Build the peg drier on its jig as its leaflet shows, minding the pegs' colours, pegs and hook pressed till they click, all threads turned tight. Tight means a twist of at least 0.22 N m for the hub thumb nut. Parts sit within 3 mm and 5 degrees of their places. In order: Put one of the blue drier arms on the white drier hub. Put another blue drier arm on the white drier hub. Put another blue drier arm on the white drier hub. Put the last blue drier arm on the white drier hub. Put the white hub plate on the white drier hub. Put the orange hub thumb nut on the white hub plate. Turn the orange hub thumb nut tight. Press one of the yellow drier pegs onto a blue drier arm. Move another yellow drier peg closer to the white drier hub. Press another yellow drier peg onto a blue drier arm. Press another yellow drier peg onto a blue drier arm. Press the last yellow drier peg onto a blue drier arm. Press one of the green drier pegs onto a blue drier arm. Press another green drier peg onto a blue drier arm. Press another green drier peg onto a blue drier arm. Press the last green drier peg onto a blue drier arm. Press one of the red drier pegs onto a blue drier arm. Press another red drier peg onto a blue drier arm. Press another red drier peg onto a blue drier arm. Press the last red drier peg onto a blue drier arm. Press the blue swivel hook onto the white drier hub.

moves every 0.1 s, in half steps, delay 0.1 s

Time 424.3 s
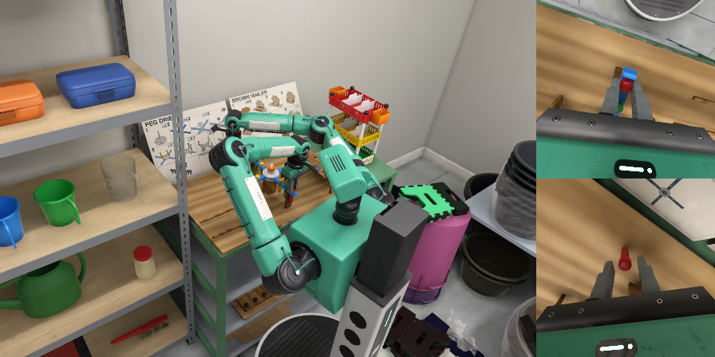C536 R480771645500600500517500599034e573711631 L545761586500600499429499430017e485677520

R501498498
hold
hold
R500496496 L501494498500500500506
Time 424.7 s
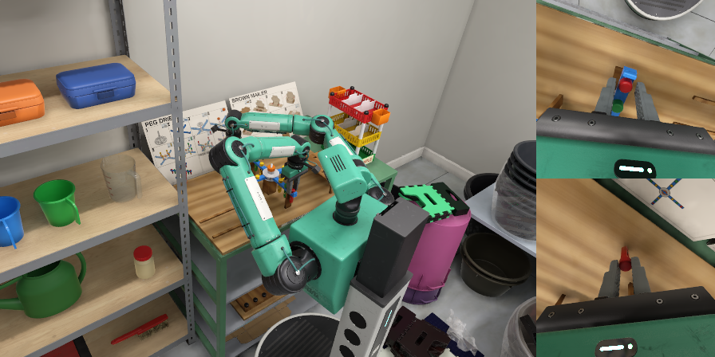C536 R480771645500600499517501599017e573711631 L545761586500600500429500430028e485677520

R501478496500502500500 L499478497500504500500
R505454498500508500500 L493462497500508500500
R518428498502522501500 L477464500500520500500
R530412499503536499500 L461476502500536500500
